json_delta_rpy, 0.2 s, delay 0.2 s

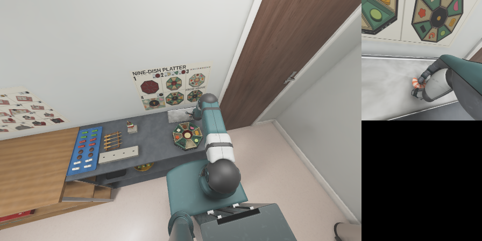R 694 -87 19, 24 30 -92, 79 -61 0, 9, tips 15 30 125, 16 64 125, 6 44 75. Base. Camera 10 159 985, 55 -11 -83, -20 -98 0

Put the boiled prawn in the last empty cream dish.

{"arm": {"grip": 0.04, "thumb": {"thumb_x": 0.3, "thumb_y": 6.2, "thumb_z": -1.1}, "index": {"index_x": 0.1, "index_y": -4.4, "index_z": -0.1}}}
